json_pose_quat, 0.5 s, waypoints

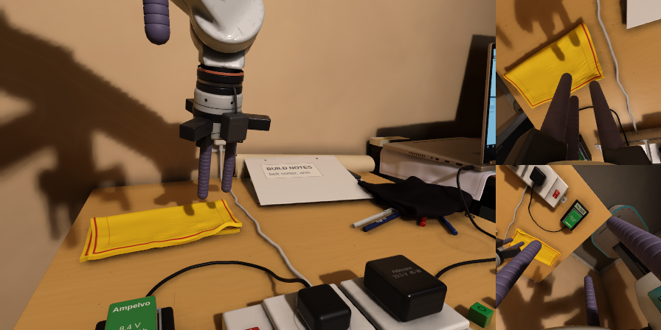R 504 98 281, 0 0 -100, 0 -100 0, 116. L 635 341 84, -5 22 -97, 98 -15 -9, 34. Camera 556 -94 242, 30 91 -27, 95 -31 2
{"right": {"position": [0.504, 0.098, 0.281], "rotation": [0.000, 1.000, 0.000, -0.001], "gripper": 0.116}, "left": {"position": [0.635, 0.341, 0.084], "rotation": [0.100, -0.758, -0.642, -0.049], "gripper": 0.034}}

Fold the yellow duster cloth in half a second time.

{"left": {"position": [0.507, 0.362, 0.089], "rotation": [0.023, -0.913, -0.406, -0.039], "gripper": 0.039}}
